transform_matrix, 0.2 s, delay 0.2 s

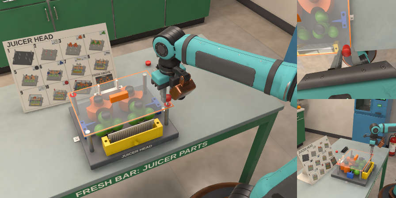R 407 157 174, 0 0 -100, 11 -99 0, 26. Base. Camera -253 559 884, 66 -32 -68, -45 -89 -1
matrix: 0.994 0.105 0.004 0.407 0.105 -0.994 -0.004 0.157 0.004 0.005 -1.000 0.174; gripper: 0.026
base: 0.000 0.000 0.000

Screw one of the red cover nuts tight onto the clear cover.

matrix: 0.994 0.110 -0.007 0.408 0.110 -0.994 0.004 0.158 -0.006 -0.005 -1.000 0.170; gripper: 0.011
